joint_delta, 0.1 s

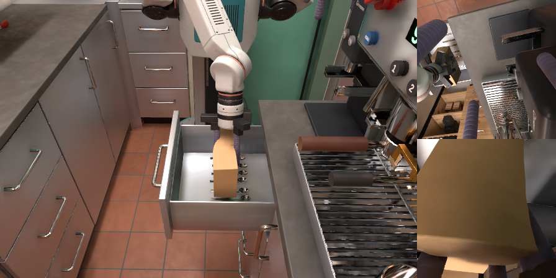R joints 137 -15 23 85 -13 -39 -5, 697 31 149, 33 2 -94, -80 53 -27, 54. L joints 151 41 58 86 2 -134 89, 536 253 504, 0 0 -100, 0 100 0, 116. Torso joints 602. Camera 1295 -16 749, -75 -1 -67, -2 100 0

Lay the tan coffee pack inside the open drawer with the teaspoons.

R464492501516370560569492 L500500500501500500500500
